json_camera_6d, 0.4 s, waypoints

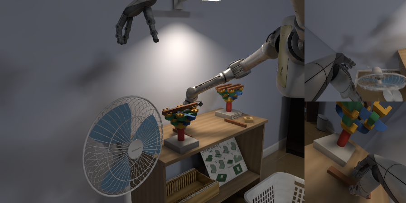R 198 179 1569, 5 96 26, -83 18 -53, 29, tips 15 28 134, 25 73 136, 7 73 136, -11 44 71. L -43 -210 799, 5 97 25, 94 4 -35, 104, tips 9 10 133, 25 -112 135, 6 -113 135, -11 -113 131. Base. Camera 629, -5 -97 -26
{"right": {"position": [0.198, 0.179, 1.569], "rotation": [0.559, 0.189, -0.807, -0.828, 0.184, -0.530], "gripper": 0.029, "thumb": [0.015, 0.028, 0.134], "index": [0.025, 0.073, 0.136], "middle": [0.007, 0.073, 0.136], "ring": [-0.011, 0.044, 0.071]}, "left": {"position": [-0.043, -0.210, 0.799], "rotation": [0.347, -0.256, 0.902, 0.937, 0.044, -0.348], "gripper": 0.104, "thumb": [0.009, 0.010, 0.133], "index": [0.025, -0.112, 0.135], "middle": [0.006, -0.113, 0.135], "ring": [-0.011, -0.113, 0.131]}, "base": [0.000, 0.000, 0.000]}

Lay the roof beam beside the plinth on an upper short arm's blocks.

{"right": {"position": [0.198, 0.205, 1.575], "rotation": [0.559, 0.189, -0.807, -0.828, 0.184, -0.530], "gripper": 0.030, "thumb": [0.015, 0.027, 0.134], "index": [0.025, 0.073, 0.136], "middle": [0.007, 0.073, 0.136], "ring": [-0.011, 0.044, 0.070]}, "left": {"position": [-0.043, -0.211, 0.799], "rotation": [0.347, -0.256, 0.902, 0.937, 0.044, -0.348], "gripper": 0.104, "thumb": [0.009, 0.010, 0.133], "index": [0.025, -0.112, 0.135], "middle": [0.006, -0.113, 0.135], "ring": [-0.011, -0.113, 0.131]}, "base": [0.000, 0.000, 0.000]}
